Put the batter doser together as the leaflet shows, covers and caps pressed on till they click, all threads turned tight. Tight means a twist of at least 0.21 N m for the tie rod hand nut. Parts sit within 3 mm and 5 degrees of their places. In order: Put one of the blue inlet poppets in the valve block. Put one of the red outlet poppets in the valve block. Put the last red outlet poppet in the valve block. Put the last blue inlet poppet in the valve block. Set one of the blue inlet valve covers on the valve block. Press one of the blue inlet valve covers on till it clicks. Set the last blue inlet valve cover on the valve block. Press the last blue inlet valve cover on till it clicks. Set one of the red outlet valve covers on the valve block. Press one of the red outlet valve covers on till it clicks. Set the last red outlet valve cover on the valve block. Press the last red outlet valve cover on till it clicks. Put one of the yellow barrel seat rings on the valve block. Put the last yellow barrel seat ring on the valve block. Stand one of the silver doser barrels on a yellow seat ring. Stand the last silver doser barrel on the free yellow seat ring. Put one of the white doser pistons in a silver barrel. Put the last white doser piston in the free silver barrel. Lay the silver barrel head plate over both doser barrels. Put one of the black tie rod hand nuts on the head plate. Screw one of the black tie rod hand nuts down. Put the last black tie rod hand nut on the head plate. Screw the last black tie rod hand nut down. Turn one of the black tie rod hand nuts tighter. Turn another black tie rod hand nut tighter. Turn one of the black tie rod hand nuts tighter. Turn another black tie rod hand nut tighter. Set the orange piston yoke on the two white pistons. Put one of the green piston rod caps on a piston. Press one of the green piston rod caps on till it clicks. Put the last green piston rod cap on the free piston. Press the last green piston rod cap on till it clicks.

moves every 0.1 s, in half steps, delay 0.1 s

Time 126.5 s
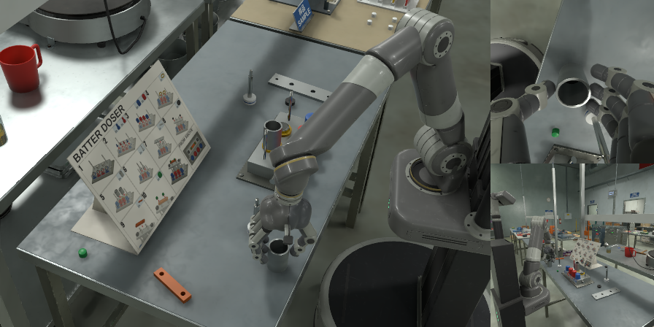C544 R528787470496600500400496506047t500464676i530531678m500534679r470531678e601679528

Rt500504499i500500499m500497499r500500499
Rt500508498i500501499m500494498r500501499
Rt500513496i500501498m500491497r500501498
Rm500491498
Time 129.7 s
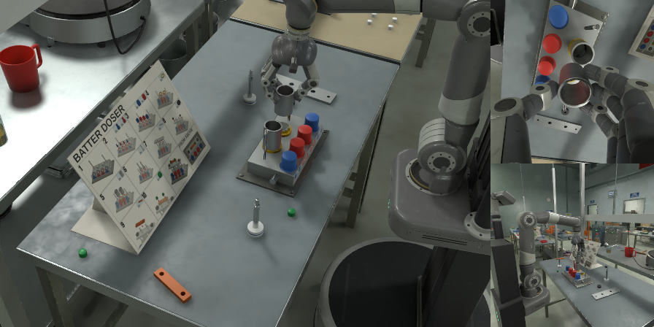C544 R536753574493600501401493516045t500469676i530523676m500536679r470522676e632672541

R503574524
R502556510502502500500
R500532502
hold
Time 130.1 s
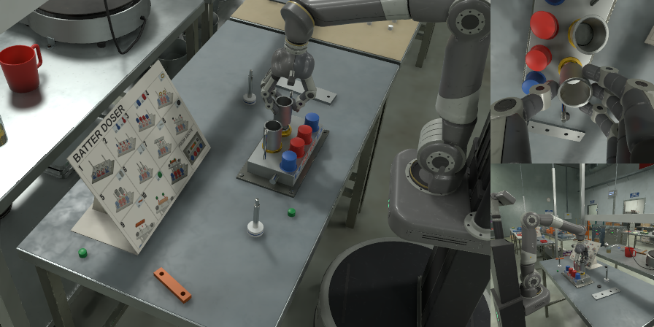C544 R536767580493600501402493517045t500469676i530522676m500536679r470521676e629672543

R500500498
hold
hold
R502500500
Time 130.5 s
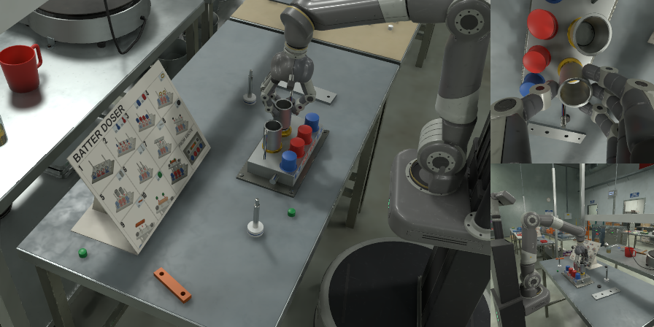C544 R536768579493600501402493517045t500469676i530522676m500536679r470521676e629672543

R504504500
R504506500
R502506500
R500506500
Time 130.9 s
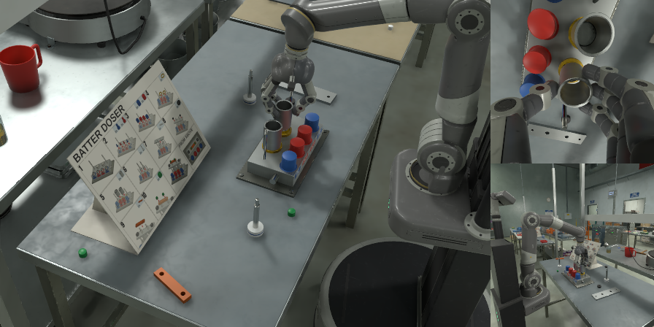C544 R537769579493600501402493517045t500469676i530522676m500536679r470521676e629672543

R500508500
R500510500
R502508500
R502506500
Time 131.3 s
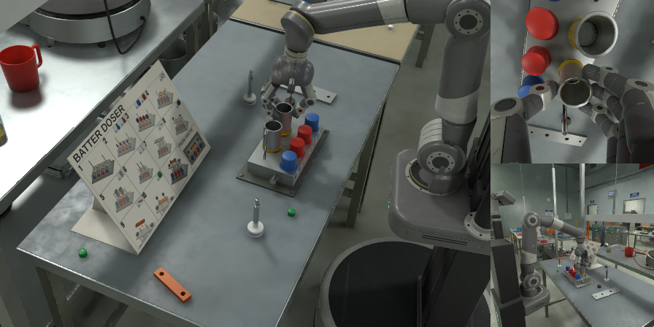C544 R537772579493600501402493517045t500469676i530522676m500536679r470521676e629672543

R500504500
hold
R500500500
hold
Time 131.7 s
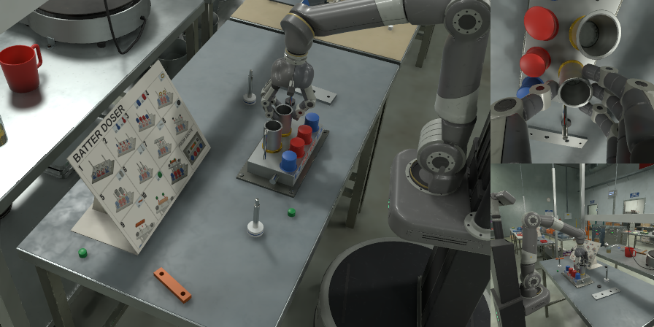C544 R537773579493600501402493517047t500468676i530522676m500537679r470521676e628672543

hold
R500500500t500505499m500491498
Rt500499500m500499500
Rt500498500i500502500m500501500r500502500
Rt500497500i500503500m500503500r500503500
Rt500496500i500505500m500504500r500505500
Rt500492500i500512501m500507499r500513501
Rt500492500i500514501r500515501
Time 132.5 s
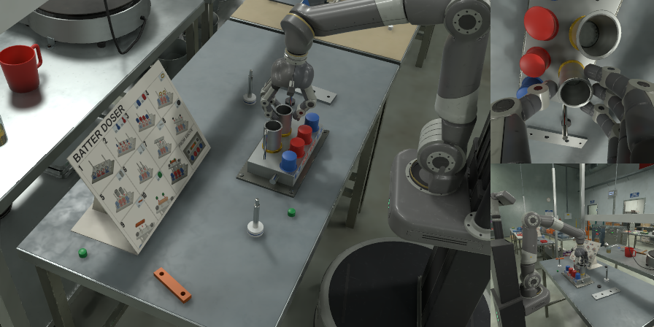C544 R537773579493600501402493517054t500464676i530527676m500541679r470527676e628672543

Rt500493500i500512501m500502499r500513501
Ri500508501m500497500r500508501
Rm500496500
R500492500
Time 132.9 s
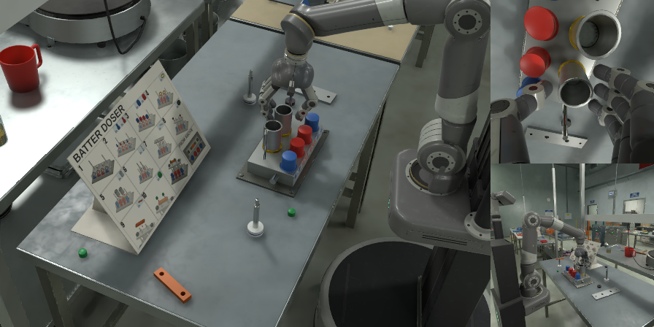C544 R537773579493600501402493517061t500458676i530539678m500542678r470539678e628672543

R500478500
R500456502t500508500i500492500m500492499r500492500
R498436506t500512500i500488500m500488500r500488500
R489432525m500488500
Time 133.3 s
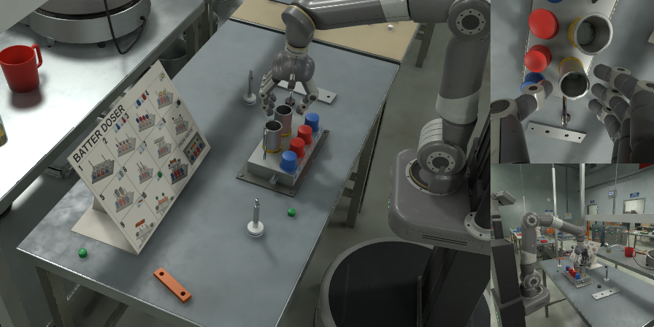C544 R537764580493600501402493517050t500462676i530534678m500536678r470534678e631672542

R476440551t500511500i500490500m500489500r500490500
R465460574500500500500t500503500i500499500m500499500r500499500
R460484586500500502500t500502500i500498500m500497500r500498500
R458502590t500502500i500499500r500499500
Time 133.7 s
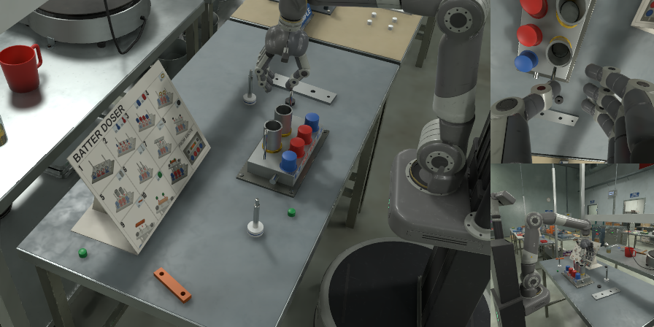C544 R530754594492600501402492517035t500470676i530528678m500528678r470527678e621673547

R458514592500500502500t500507498i500496499m500495499r500496499
R460520592502500504500t500501500i500499500m500499500r500499500
R460524590t500506498i500497499m500497499r500497499
R462526584502500504500t500500501i500500501m500499500r500500501
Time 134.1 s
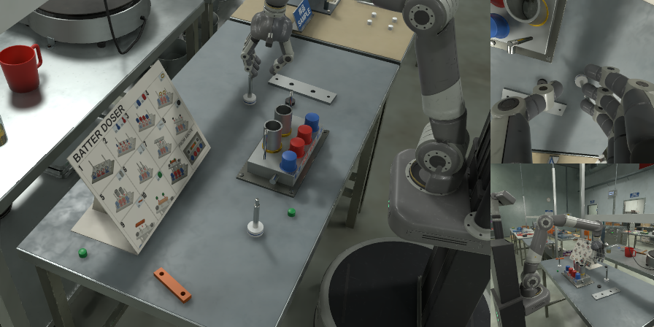C544 R521758615491600501402491517028t500474675i530525677m500525678r470525677e606678556

R465530576t500505499i500498500m500497500r500498500
R475528557t500498502i500500501m500500501r500500501
R484528537t500498501
R491520518
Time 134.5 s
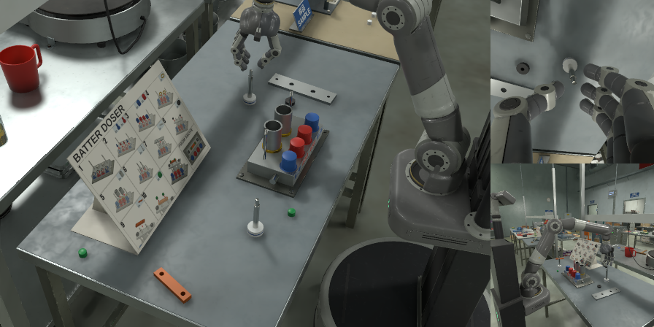C544 R515764628490600501402490517026t500475676i530524678m500524678r470524678e597684564

Rm500501500
R500500500
R500500498500500502500
hold
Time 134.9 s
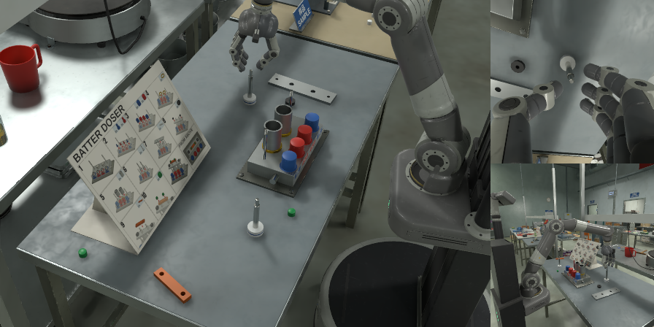C544 R514766629489599501402489517028t500474676i530525678m500525678r470524678e597684565

hold
R500516500
R500534498
R500540498
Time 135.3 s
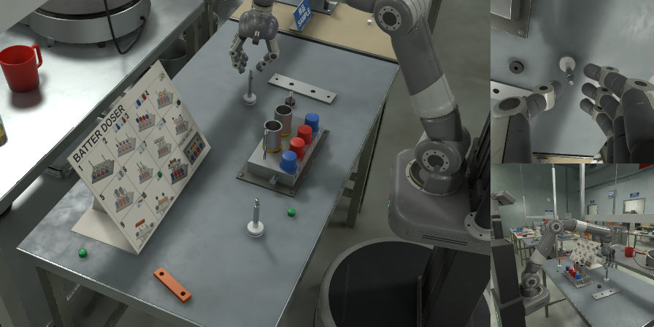C544 R514769629489599501402489517028t500474676i530525678m500525678r470524678e596684565

R500536498
R502532500
R500530500
R500526500
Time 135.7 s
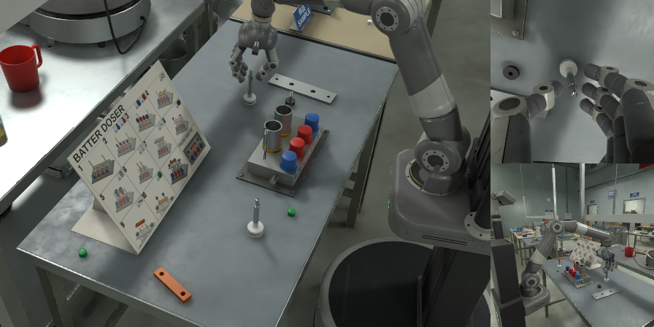C544 R514777628489599501402489517028t500474676i530525678m500525678r470524678e595685566

R500524500
R500520500
R500516500
hold
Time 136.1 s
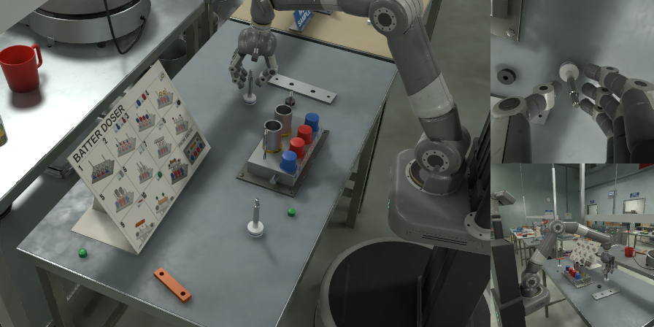C544 R514782628489599501402489517028t500474676i530525678m500525678r470524678e594685566

hold
hold
Rt500505500i500495500m500495500r500495500
hold
Ri500495500m500495500r500494500
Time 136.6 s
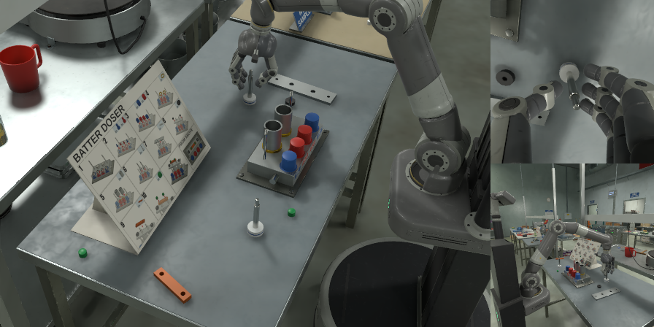C544 R514782628489599501402489517025t500475676i530523678m500523678r470523678e594685566

Rt500505500i500494500m500494500r500494500
Rt500505500i500495500m500494500r500494500
Rt500505500i500494500m500494500r500494500
Rt500505500i500495500m500495500
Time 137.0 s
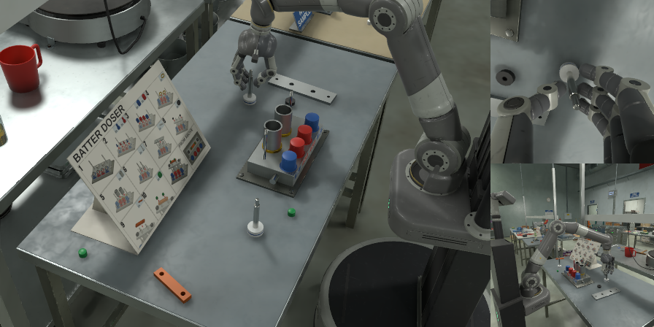C544 R514782628489599502402489517012t500481676i530516678m500516679r470515678e594685566

Rt500501499i500499499m500498499r500499499
Rt500505498i500498499m500496498r500498499
Rt500508496i500497498m500494497r500497498
Rt500509496r500496498
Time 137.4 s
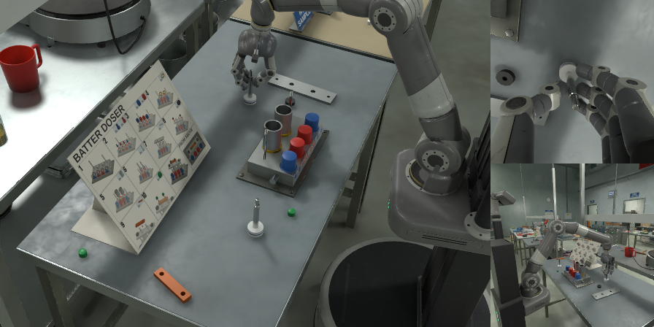C544 R514782628489599501402489517010t500483675i530513677m500516678r470512677e594685566

Rt500509497i500496499m500493498r500496499
Rm500492497
hold
Rm500490497
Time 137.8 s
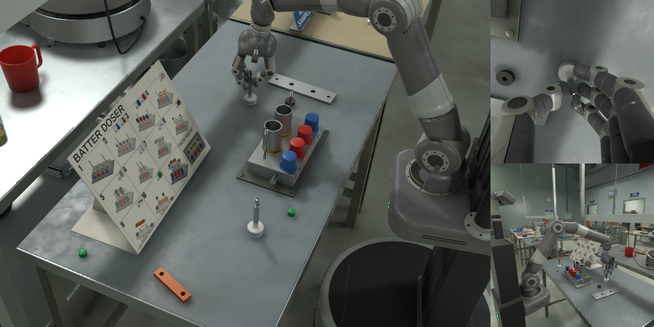C544 R514782628489599501402489517009t500485675i530509676m500517679r470509676e594685566

R500490500t500508497i500499500r500499500
R502474498
R506450490
R511426477502500502500
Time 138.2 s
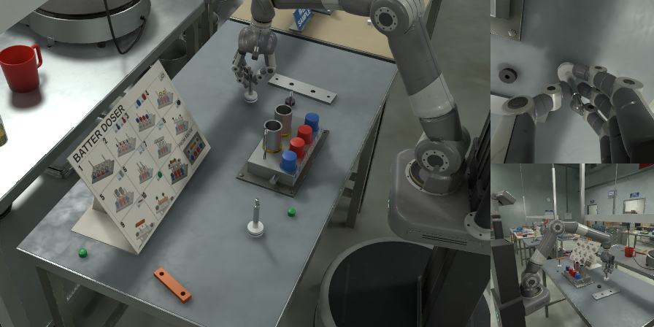C544 R515776627489599501402489517009t500485675i530508676m500517679r470508676e596684565

R518416461
R526416445
R529420433498500500500i500499500m500488496r500499500
R535426422
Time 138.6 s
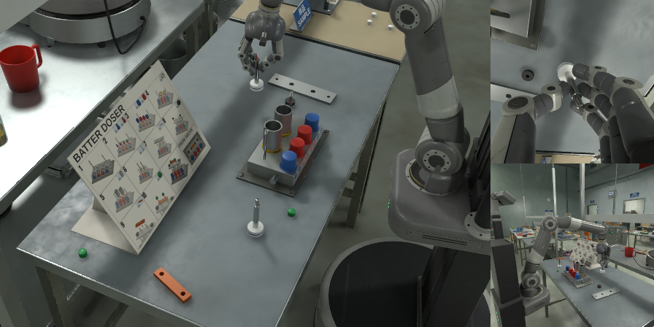C544 R520758616487599502402487517009t500485675i530508676m500517679r470508676e608678556

R538434416500500500500
R538440414500500502500
R540448412
R542456408t500506498
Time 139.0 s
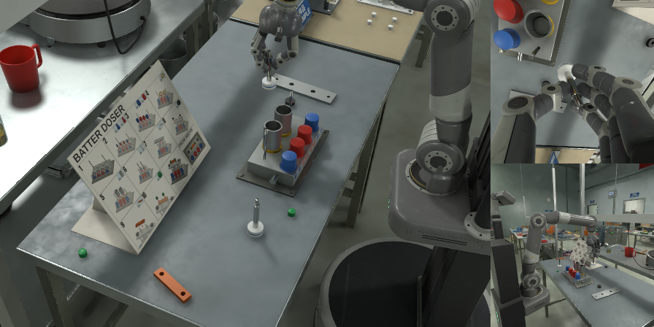C544 R528744597485599503403485517009t500485675i530508676m500517679r470507676e624673546

R540476412i500501500m500489496
R535504420498500500500r500501500
R524526445t500506498
R511536471
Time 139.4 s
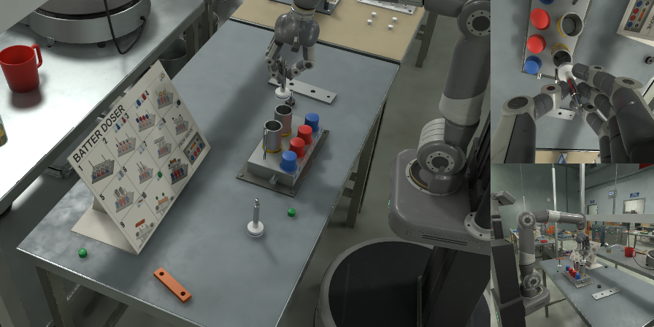C544 R536744581485599503403485517009t500485675i530508676m500517679r470507676e637672540

R504530490
R502514498
hold
hold
